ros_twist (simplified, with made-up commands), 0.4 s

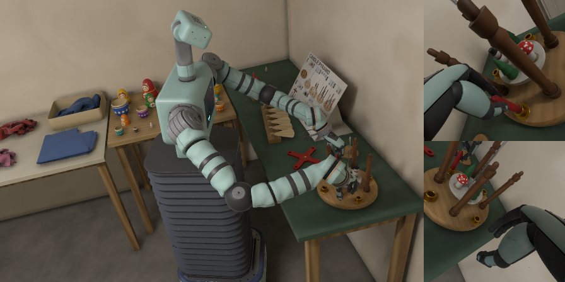R 574 -274 942, -1 0 -100, 72 70 0, 35, tips 12 15 104, 18 63 106, 4 63 105. L 574 -12 893, 6 -1 -100, -90 43 -6, 3, tips 14 -28 104, 13 -49 105, 6 -37 52. Base. Camera 417 -1263 1897, -22 79 -57, 97 16 -16

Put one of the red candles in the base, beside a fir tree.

right_twist: {linear: {x: 0.000, y: 0.000, z: 0.000}, angular: {x: 0.00, y: 0.00, z: 0.00}}
right_gripper: {position: 0.035}
right_thumb: {thumb_x: 0.000, thumb_y: 0.000, thumb_z: 0.000}
right_index: {index_x: 0.000, index_y: 0.000, index_z: 0.000}
right_middle: {middle_x: 0.000, middle_y: 0.000, middle_z: 0.000}
left_twist: {linear: {x: -0.001, y: 0.001, z: -0.005}, angular: {x: 0.00, y: 0.00, z: 0.00}}
left_gripper: {position: 0.005}
left_thumb: {thumb_x: 0.001, thumb_y: 0.044, thumb_z: 0.015}
left_index: {index_x: -0.004, index_y: -0.045, index_z: 0.017}
left_middle: {middle_x: 0.000, middle_y: 0.000, middle_z: -0.004}
cmd_vel: {linear: {x: 0.000, y: 0.000}, angular: {z: 0.000}}
